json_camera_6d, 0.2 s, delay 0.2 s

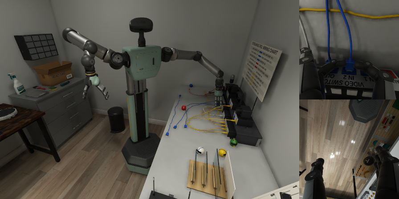R -359 -20 952, 2 88 47, 100 -5 6, 126, tips 0 -75 145, 23 74 147, 0 74 147, -23 74 147. L 722 35 1514, 10 92 38, 36 -39 85, 15, tips 0 19 129, 23 -96 135, 0 -13 131, -23 -99 133. Base. Camera 764, -2 -89 -46
{"right": {"position": [-0.359, -0.020, 0.952], "rotation": [-0.080, -0.465, 0.882, 0.997, -0.055, 0.062], "gripper": 0.126, "thumb": [0.000, -0.075, 0.145], "index": [0.023, 0.074, 0.147], "middle": [0.000, 0.074, 0.147], "ring": [-0.023, 0.074, 0.147]}, "left": {"position": [0.722, 0.035, 1.514], "rotation": [-0.929, -0.048, 0.368, 0.356, -0.389, 0.850], "gripper": 0.015, "thumb": [0.000, 0.019, 0.129], "index": [0.023, -0.096, 0.135], "middle": [0.000, -0.013, 0.131], "ring": [-0.023, -0.099, 0.133]}, "base": [0.000, 0.000, 0.000]}

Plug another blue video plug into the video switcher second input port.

{"right": {"position": [-0.359, -0.020, 0.952], "rotation": [-0.080, -0.465, 0.882, 0.997, -0.054, 0.062], "gripper": 0.126, "thumb": [0.000, -0.075, 0.145], "index": [0.023, 0.074, 0.147], "middle": [0.000, 0.074, 0.147], "ring": [-0.023, 0.074, 0.147]}, "left": {"position": [0.731, 0.037, 1.510], "rotation": [-0.930, -0.044, 0.364, 0.351, -0.392, 0.850], "gripper": 0.000, "thumb": [0.000, 0.008, 0.123], "index": [0.023, -0.099, 0.132], "middle": [0.000, 0.006, 0.119], "ring": [-0.023, -0.098, 0.133]}, "base": [0.000, 0.000, 0.000]}
